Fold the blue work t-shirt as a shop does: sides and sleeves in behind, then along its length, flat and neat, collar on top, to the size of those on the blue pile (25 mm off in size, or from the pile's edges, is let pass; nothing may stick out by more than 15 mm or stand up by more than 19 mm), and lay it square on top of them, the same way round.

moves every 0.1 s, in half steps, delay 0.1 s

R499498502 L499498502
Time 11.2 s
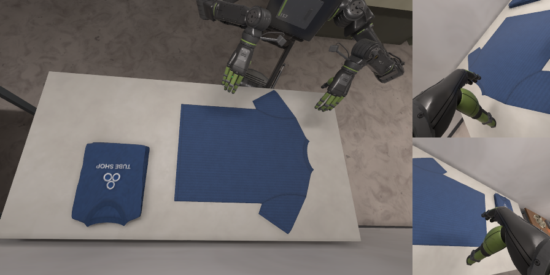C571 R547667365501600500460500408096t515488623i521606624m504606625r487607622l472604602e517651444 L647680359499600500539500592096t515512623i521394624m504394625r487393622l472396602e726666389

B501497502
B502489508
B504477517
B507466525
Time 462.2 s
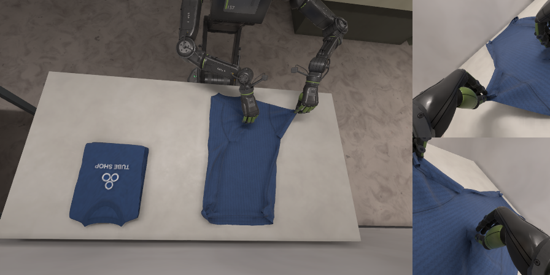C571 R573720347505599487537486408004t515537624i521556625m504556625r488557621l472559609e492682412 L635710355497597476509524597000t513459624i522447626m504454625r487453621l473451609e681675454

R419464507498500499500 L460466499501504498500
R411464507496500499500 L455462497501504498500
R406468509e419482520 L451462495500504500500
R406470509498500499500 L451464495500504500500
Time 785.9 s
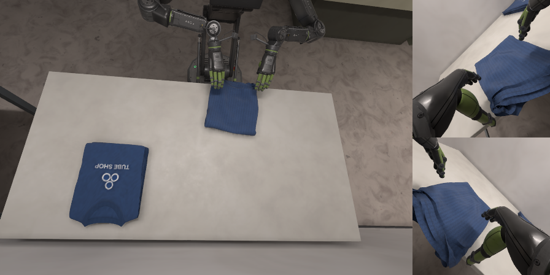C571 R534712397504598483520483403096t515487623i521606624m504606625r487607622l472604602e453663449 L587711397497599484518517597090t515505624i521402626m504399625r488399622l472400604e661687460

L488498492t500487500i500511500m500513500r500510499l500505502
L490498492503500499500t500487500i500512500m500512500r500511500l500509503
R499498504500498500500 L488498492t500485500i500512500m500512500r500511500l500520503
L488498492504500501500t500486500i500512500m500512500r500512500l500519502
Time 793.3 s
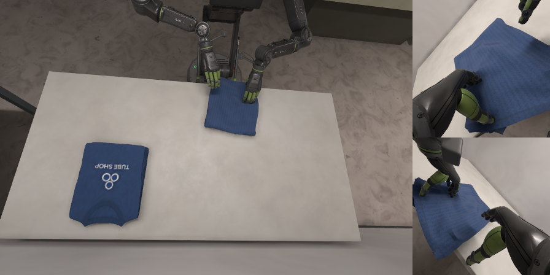C571 R528713397507598481534479408096t515487623i521606624m504606625r487607622l472604602e445662456 L576727389501600507517493598090t515505624i521402625m504399625r487400621l472403606e645691451

L503498510496500501500t500496501i500502501m500502501r500508501l500503501
L501498509t500492501i500505501m500507501r500507500l500504502
L501500509t500494501i500504501r500505500
L503500510498500499500l500502501
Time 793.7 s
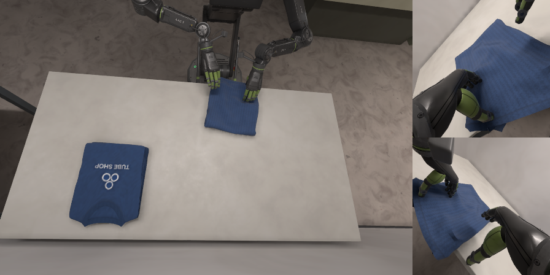C571 R528713397507598481534479408096t515487623i521606624m504606625r487607622l472604602e445662456 L577728391501600505517495598078t515498625i521406626m504403625r488407621l472406607e646692452

L503498510i500501500m500502500r500502500l500502501
L502496507497500501500t500501500e508496501
L502498507t500502499i500499499
L501498509
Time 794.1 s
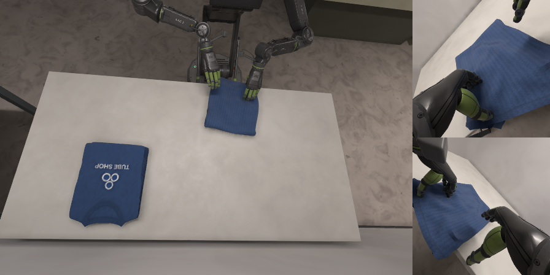C571 R528713397507598481534479408096t515487623i521606624m504606625r487607622l472604602e445663456 L577728392501600503517497599077t515498625i521407626m504405625r488409621l472408608e648691453

L501498509498500499500r500501500l500501500
L503498510i500501500m500501500r500503500l500502501
L503498510m500502500
L501498509499500502500t500505500i500497500m500498500r500492500l500493497
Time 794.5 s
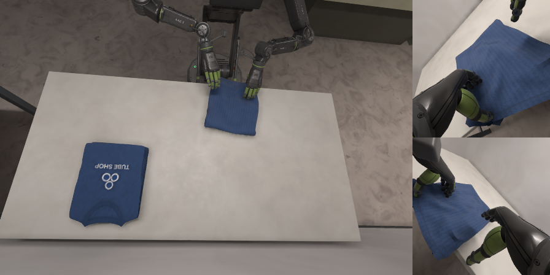C571 R528713397507598481534479408096t515487623i521606624m504606625r487607622l472604602e445662456 L577728394501600503517497599078t515499624i521406625m504406625r488411621l472409609e649692454

R501498503 L501498509497500501500m500497500
L503498510r500493500
L503498510
L500498511
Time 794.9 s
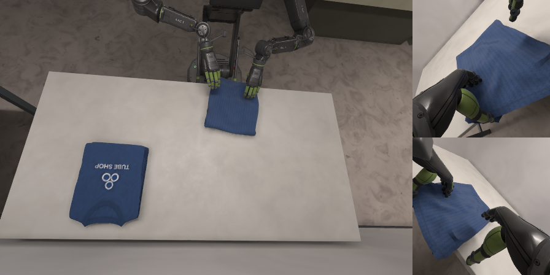C571 R528713397507598481534479408096t515487623i521606624m504606625r487607622l472604602e445663456 L578728395500600501517498599086t515504624i521403625m504403625r488402622l472402606e650692455

L500498511
L503500510
hold
L502498505
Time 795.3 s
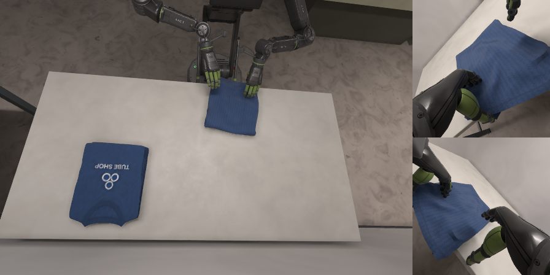C571 R528713397507598481534479408096t515487623i521606624m504606625r487607622l472604602e445663456 L578728397500600502517498599086t515504624i521403625m504403625r488402622l472402605e650692455

L501498504498500499500
hold
hold
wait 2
R501498503498500499500t500516501i500485501m500489500r500489500l500493504 L502494501499500502500t500489500i500511500m500511500r500511500l500505502
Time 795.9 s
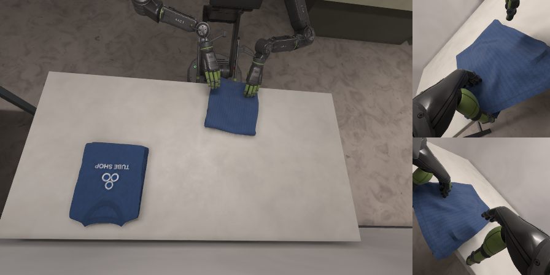C571 R528713397507598481534479408096t515487623i521606624m504606625r487607622l472604602e445663456 L578728397501600501517499599086t515504624i521403625m504403625r488402622l472402605e650693456

Rt500517501i500484501m500488500r500488500l500492504 L502490501t500488500i500513500m500512500r500512500l500506503
Rt500515501i500487500m500488500r500489500l501493504 L501488503497500501500t500489500i500512500m500512500r500512500l500508503
R501498503498500499500t500513500i500488500m500488500r500489500l501492503 L501486503t500490500i500505500m500505500r500505500l500511502
R501498503498502499500t500507500i500494500m500488500r500488500l501492503 L502484501498500499500t500496500i500505500m500505500r500505500l500508501
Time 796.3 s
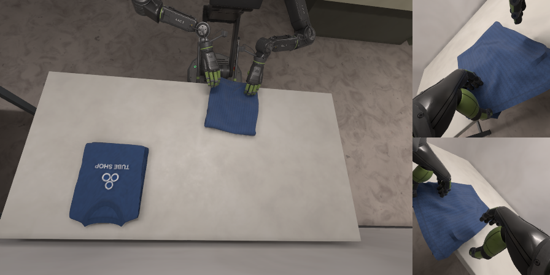C571 R528713397508598480534478409067t515507624i521587625m504591625r487592622l473594607e445663457 L578726397500600500517500599059t515490625i521417625m504416625r488415622l472412609e651692456

R501498503498502499500t500505500i500495500m500488500r500488500l500488502 L500482500498500499500t500497500m500505500r500505500l500505500
Rt500504500i500496500m500495500r500495500l499497500e501494498 L499482502497500501500t500501500i500501500m500501500r500507500l500505500
R502498501498500499500t499500500i500499500m500501500r500496500l499496499 L501482503496500501500t500494500i500503500m500501500r500506500l500506500
R504496501496502499500t500506500i500496500m500500499 L504480501494500500500t500498500i500501500m500501500r500499500l501500500
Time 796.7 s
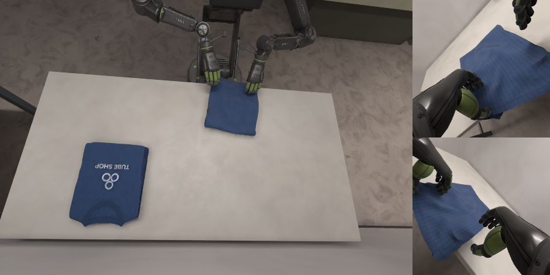C571 R528713397508597478533477408053t515513624i521581625m504582625r487582622l472584609e445662456 L578722397500600497517503599053t515487625i521420625m504419625r488423622l472420609e651691455

R505498504494504498500t500502500i500499500m500498500l500498500 L503478503493500502500t500494500i500504500m500503500r500498500l500498500
R506498506491504497500t501506500i500496500 L509474505486500504500t500501500i500499500m500501500
R508500507486506497500t500499500i499500500 L514472507480500503500i500499500r500499500l500499500
R511500510484506497500i500501500 L518472509477502505500
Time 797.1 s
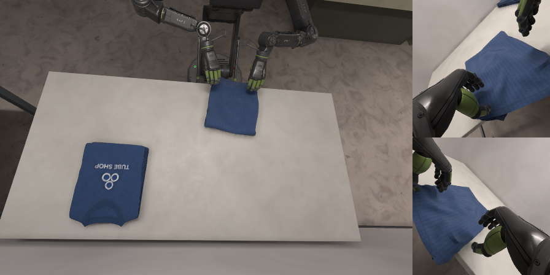C571 R529713398509595471529470409047t515517624i521578625m504580625r487580622l472582609e445666457 L580717397498599487517513598049t515485625i521421625m504421625r488421622l472418609e655691458

R515500512485506495500i500501500 L520472509475502504500
R515502512485506495500 L519476511475502504500
R514502514485506495500 L517482512478502503500
R510502514483506494500 L512490515477500505500
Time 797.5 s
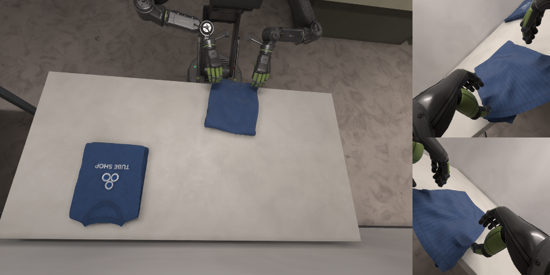C571 R532714399511591460524458412050t515515624i521579625m504580625r487580622l472582609e447672457 L584712399494595470518531593050t515486625i521421625m504421625r488420622l472418609e662691464

R509502516482506496500 L507498515475500504500e523510531
R509504516482506496500e510526501 L505502517475502504500
R509506516482504496500e509526503 L504504514475502504500
R509508516482504496500e509528505 L504506514475500504500
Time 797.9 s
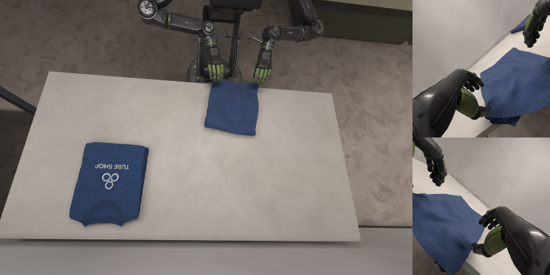C571 R534714402512584447519446418050t515514624i521579625m504580625r487580622l472582609e449678458 L585712401491587452517548586050t515486625i521421625m504421625r488420622l472418609e666694472

R509510518484504497500 L504510514477500505500
R507508517486504497500 L502510513480502503500
R505506517486504497500 L502510511482502502500
R505506515488504498500 L503510510484500503500
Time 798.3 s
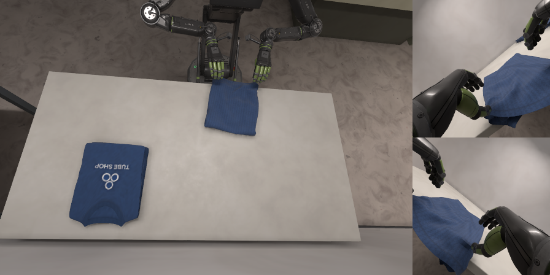C571 R536716405512577438515437424050t515514624i521579625m504580625r487580622l472582609e451684459 L585714403488579439516562577050t515486625i521421625m504421625r488420622l472418609e668697479

R504506512491502497500 L501510509486500504500
L500506506
R501500503498500499500
R499498502
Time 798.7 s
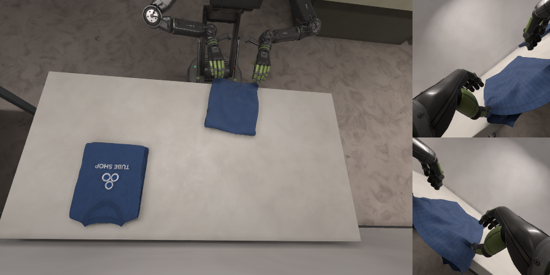C571 R537717406512574434514433427050t515514624i521579625m504580625r487580622l472582609e452687460 L585716404486574435515567573050t515486625i521421625m504421625r488420622l472418609e668699482

hold
B499500500
L499498502498500499500 B490500499
B475501498
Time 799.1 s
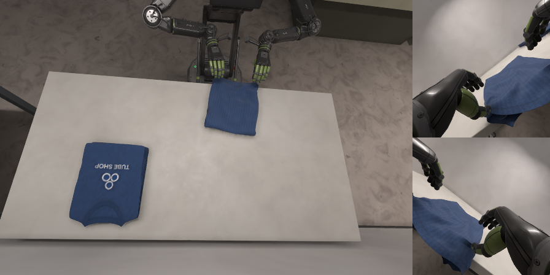C571 R537718407512575435513433427050t515514624i521579625m504580625r487580622l472582609e452687462 L585716404487575435515567573050t515486625i521421625m504421625r488420622l472418609e668699484

B463502498
L501492515 B461502498
R502496507 B470502498
B486501499
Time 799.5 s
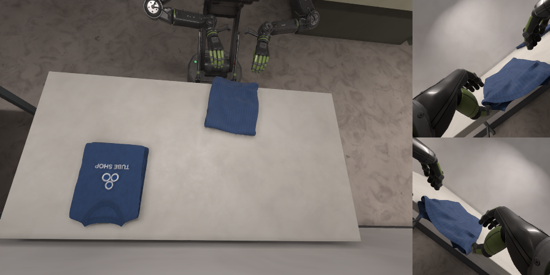C571 R537716426512574434513432427050t515514624i521579625m504580625r487580622l472582609e452687478 L585715423486574434516568572050t515486625i521421625m504421625r488420622l472418609e668699499

hold
hold
hold
hold
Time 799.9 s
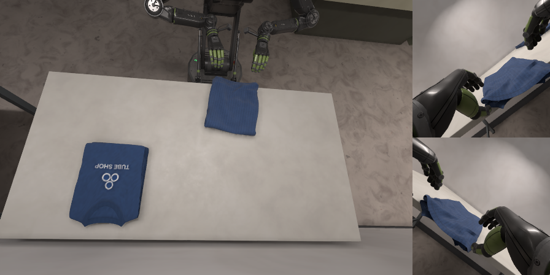C571 R537718422512575434513433427050t515514624i521579625m504580625r487580622l472582609e452687478 L585716419486574435516567573050t515486625i521421625m504421625r488420622l472418609e668699499

hold
hold
hold
hold
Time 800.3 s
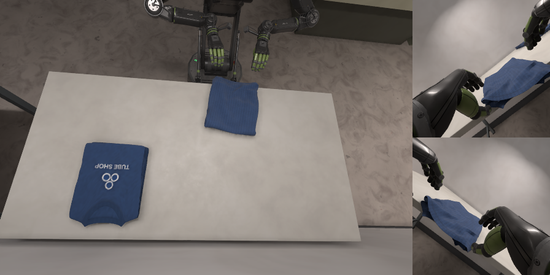C571 R537717424512574434513433427050t515514624i521579625m504580625r487580622l472582609e452687478 L585716421486574434516567572050t515486625i521421625m504421625r488420622l472418609e668699499

hold
R496494499502494501500t500505500i500495500m500495500r500495500l500496500 L503494499501504498500t500495500i500505500m500505500r500505500l500505500
R492490497504490501500 L505490498503510499500i500503500m500501500
R489488494503488503500t500501500i500499500m499500500l500496500 L506490496504512499500i500504500m500504500
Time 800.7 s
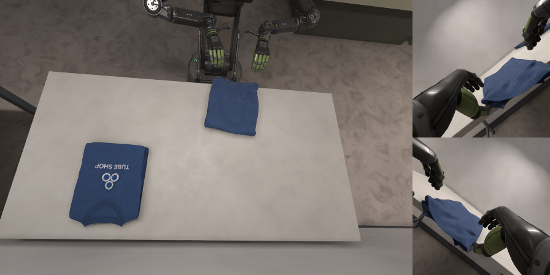C571 R536717423514575436516434426043t515518624i521575625m504576625r487576622l472579609e450684479 L586715420484575436519566573044t515482625i521424625m504424625r488424622l472422609e670697499

R488488492503484503500t500506499i500497499m500499499 L506488494505514498500t500494499i500503500
R486488491504482501500t500499500i500499500m499500500 L509488493505516498500t500500499i500501500m500501500
R486488493506482502500t500505499i500497500m500498500 L509486493505516498500t500501500m500501500
R486488493506480502500t501509499i500495500m500496500 L509486493505518498500
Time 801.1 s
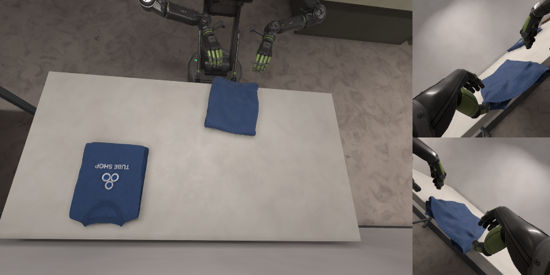C571 R533714421520578441527437427040t515520624i521574625m504576625r487575622l472577609e443677482 L587713419479578441528563573040t515480624i521426625m504425625r488425622l472423609e675690498

R484486490506480502500t500499500i500501500m500499500 L509486493507518498500
R482486490507478505500 L510488491507520498500
R482488490507478505500 L510488491507520498500
R482490490508478503500 L512488491508520496500
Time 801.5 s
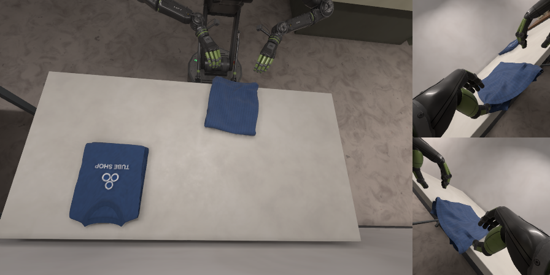C571 R530712419527581449540442429039t515520624i521574625m504574625r487575622l472577609e438669486 L589711417472581449540558571041t515481624i521425625m504426625r488425622l472423609e679681497

R482490490508476503500 L512490491508522496500
R481492489507476505500 L512492489508522496500
R482494490505476504500 L510494489507522498500
R482496490505474504500 L510496491505526498500
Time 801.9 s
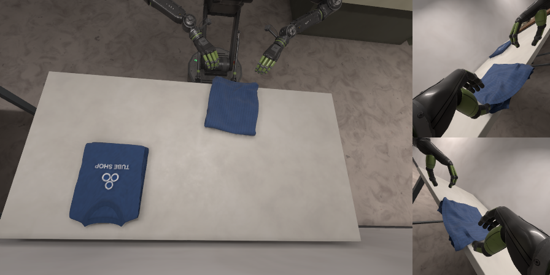C571 R526711416533585458554447435040t515519624i521575625m504574625r487575622l472577609e435661488 L591710414467585458553553566041t515481624i521425625m504426625r488425622l472423609e682671494

R482496491505476504500 L508496490504530495500
R484496492503480503500 L507496492503526497500
R486498493501482503500 L505496493503522499500
R487498495501484504500 L505496493501520498500
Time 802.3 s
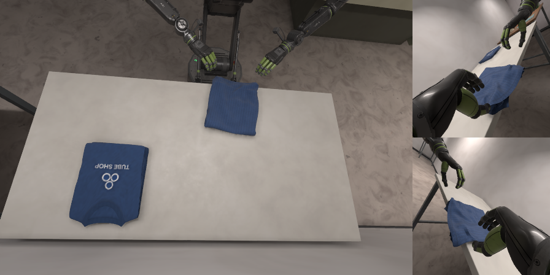C571 R523711414538586466565449443040t515519624i521575625m504574625r487575622l472577609e435654487 L593710413461586468567550555041t515481624i521425625m504426625r488425622l472423609e681653487

R485498495502482505500 L508496490501522496500
R486498493505480504500 L512498491504526495500
R484498492503478503500 L513498492504528495500e452434456
R483498494502478505500 L511500493504528495500e463462468
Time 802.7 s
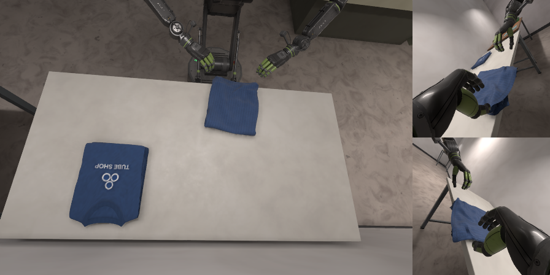C571 R520711413540588474574452453040t515519624i521575625m504574625r487575622l472577609e437647484 L595709410459588476577548542041t515481624i521425625m504426625r488425622l472423609e672635477

R483496494502480505500 L508500494502526494500e471486473
R487496495502482505500 L506498494502524494500e476496477
R489498496503484503500 L508500496504522495500e478500477
R489498496503486503500 L508500496503520497500
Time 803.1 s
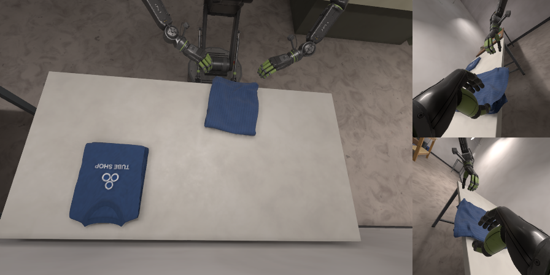C571 R517711412540590482582456463040t515519624i521575625m504574625r487575622l472577609e439643480 L597709409459590486585544528041t515481624i521425625m504426625r488425622l472423609e667633472

R489498496501486503500e508502490 L506498496501516498500e483506481
R491498497501488503500e505508493 L504498495501514498500
R496498501501494503500
Le499506497
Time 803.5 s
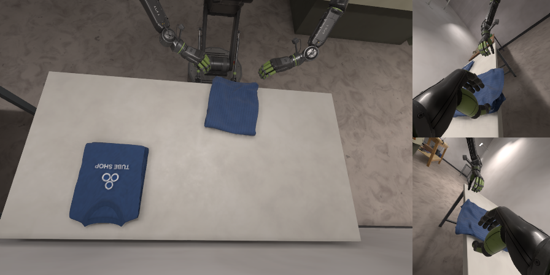C571 R515711411540591486585458470040t515519624i521575625m504574625r487575622l472577609e440643479 L598710408459591491588542520041t515481624i521425625m504426625r488425622l472423609e663633469

L501498503500500500500
hold
R499498502
B505500500
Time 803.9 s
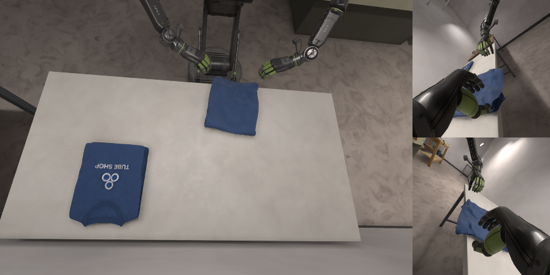C571 R515711411540591486585458470040t515519624i521575625m504574625r487575622l472577609e440643479 L598710408459591491588542520041t515481624i521425625m504426625r488425622l472423609e664634470

B514500500
B524500500
B533500500
B541500500
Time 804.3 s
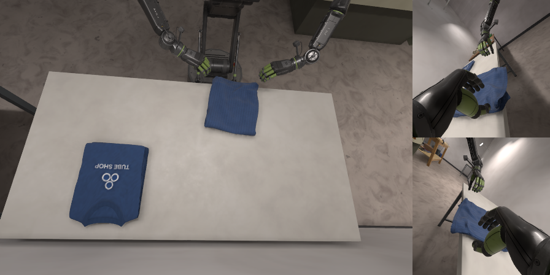C571 R515710402540591486585458470040t515519624i521575625m504574625r487575622l472577609e441643469 L598709399459591491588542520041t515481624i521425625m504426625r488425622l472423609e664634460

B547500500
B550501501
B552501501
B553500500
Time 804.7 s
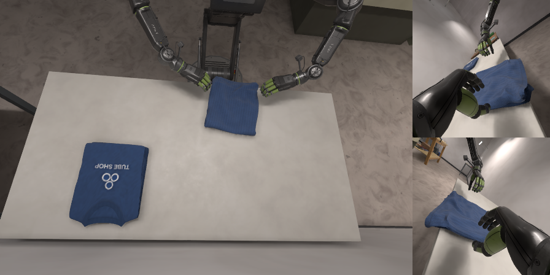C571 R516711379540591486585458470040t515519624i521575625m504574625r487575622l472577609e441643447 L599710376459591491588542520041t515481624i521425625m504426625r488425622l472423609e664634438

B552500500
B549500500
B544500500
B537500500
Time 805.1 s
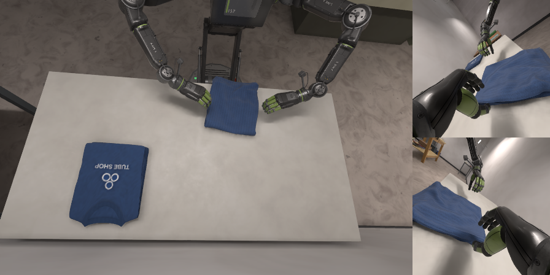C571 R516711357540591486585458470040t515519624i521575625m504574625r487575622l472577609e441643426 L599710354459591491588542520041t515481624i521425625m504426625r488425622l472423609e665634417

B528500500
B519500500
B510500500
hold
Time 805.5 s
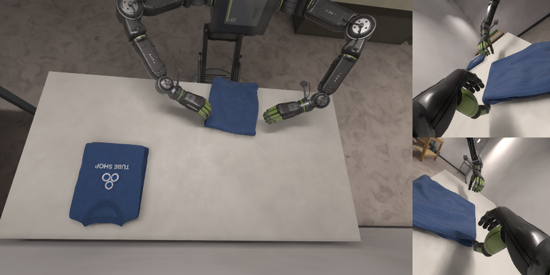C571 R516711348540591486585458470040t515519624i521575625m504574625r487575622l472577609e441643417 L599710345459591491588542520041t515481624i521425625m504426625r488425622l472423609e665634408

hold
hold
hold
hold
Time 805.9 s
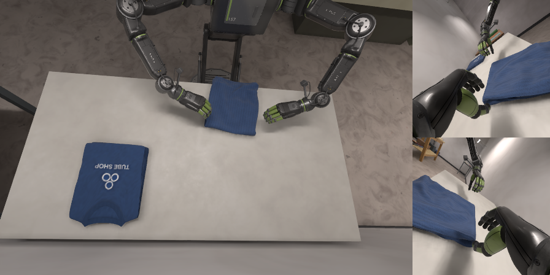C571 R516711349540591486585458470040t515519624i521575625m504574625r487575622l472577609e441643417 L599709346459591491588542520041t515481624i521425625m504426625r488425622l472423609e665634408

hold
hold
hold
hold
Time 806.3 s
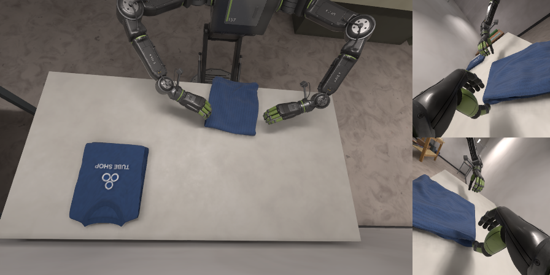C571 R516711349540591486585458470040t515519624i521575625m504574625r487575622l472577609e441643417 L599710346459591491588542520041t515481624i521425625m504426625r488425622l472423609e665634408

hold
R500504500499500497500 L498504499499502502500
R499508497498498495500 L497510497499502504500
R498512495498498493500 L497512497500502506500e504534495
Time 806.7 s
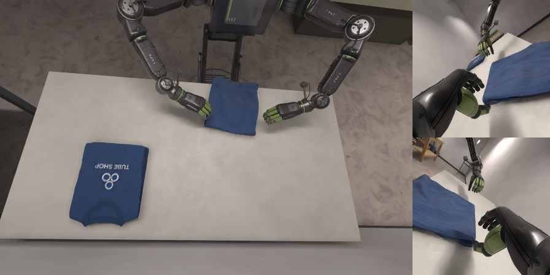C571 R516712348541590485585456471040t515519624i521575625m504574625r487575622l472577609e441645416 L598711345457590491588544519041t515481624i521425625m504426625r488425622l472423609e664636407

R498514495498498493500 L497514497499502508500e506540496
R499516496498498493500 L495516496497502509500e503538497
R501514496496500492500 L492516497497504509500e498538493
R501518498497498490500 L492518497499504510500e496542492
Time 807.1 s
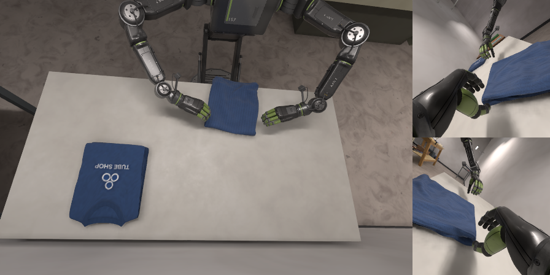C571 R515716347546587484583451472040t515519624i521575625m504574625r487575622l472577609e441650416 L597714344451587491585549516041t515481624i521425625m504426625r488425622l472423609e665644406

R499518497497498490500 L491518497499504510500e491540488
R503520499497498490500 L488520498497504509500e491538488
R504518499495498490500e505518498 L486518497497504509500e489540490
R510524501497496490500e512532491 L486522497499506508500e486542491
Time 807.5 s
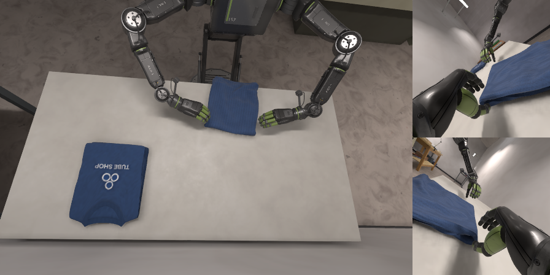C571 R516720346553583483579444475040t515519624i521575625m504574625r487575622l472577609e442656415 L594719343445583491582556513041t515481624i521425625m504426625r488425622l472423609e664652404

R517522500497496490500 L484522498499506508500
R522522499498496493500 L481520500499506508500
R523518500498496493500 L480516502499506508500
R523508502 L478508501
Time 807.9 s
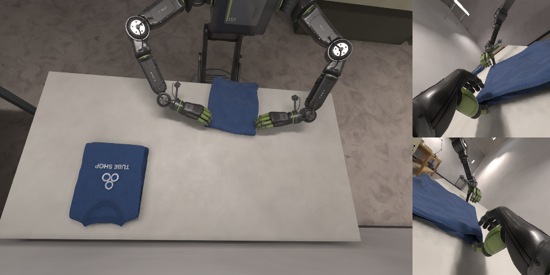C571 R521726346559579484576439478040t515519624i521575625m504574625r487575622l472577609e446663412 L589724342439579494579561508041t515481624i521425625m504426625r488425622l472423609e660660402

R521502501499500497500 L480502502
R523498502 L478496501
R521500501 L480498502
R519498500 L481498500
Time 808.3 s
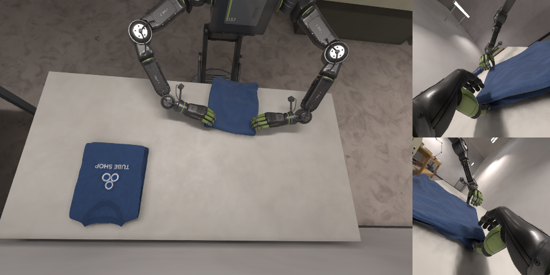C571 R525726345559579483576438479040t515519624i521575625m504574625r487575622l472577609e447664411 L585724342439579494579561508041t515481624i521425625m504426625r488425622l472423609e658661401

R519498500 L481498500
R519498500 L482498502
R518498502 L484498503
R516496502 L487498502
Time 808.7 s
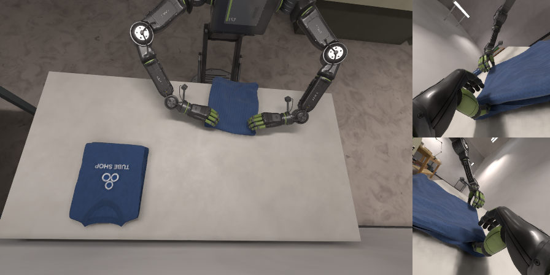C571 R529726345559579484576438479040t515519624i521575625m504574625r487575622l472577609e449665410 L581724342439579494579561508041t515481624i521425625m504426625r488425622l472423609e656661400

R512496502 L489498502
L493498502
R502498501
hold
